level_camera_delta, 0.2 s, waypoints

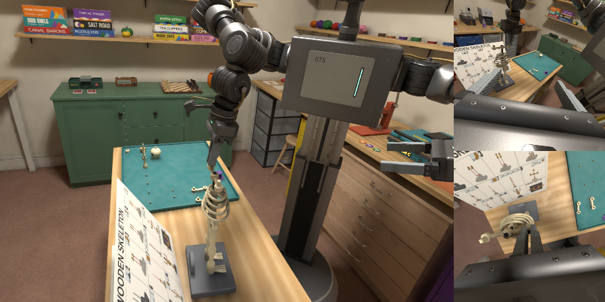R -13 358 645, -16 99 -4, -23 0 97, 7. L 384 259 539, -80 28 54, 56 0 83, 110. Base. Camera 726, 3 45 89, 100 -8 0

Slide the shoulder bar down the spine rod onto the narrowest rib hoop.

R501522499500500500493 L500500500 B500500500
